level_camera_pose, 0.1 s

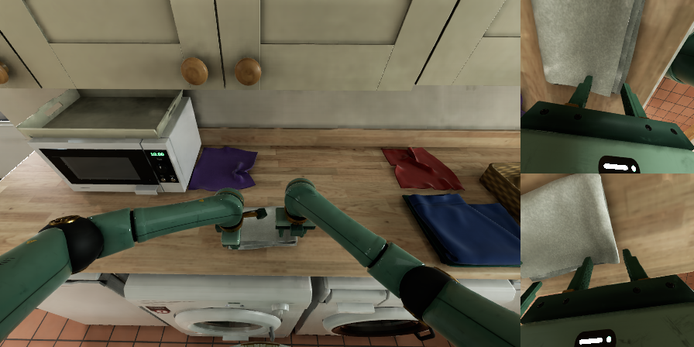R 99 621 342, 0 100 8, 100 0 0, 54. L -78 635 336, 1 99 15, -1 15 -99, 52. Base. Head 0 46. Camera 1583, 0 72 70, 100 0 0
R525655335500600508600500500054 L481659334501599515499515401052 B500500500 E500500

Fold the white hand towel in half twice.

R525656335500600509600500500054 L481659334501599515499515401049
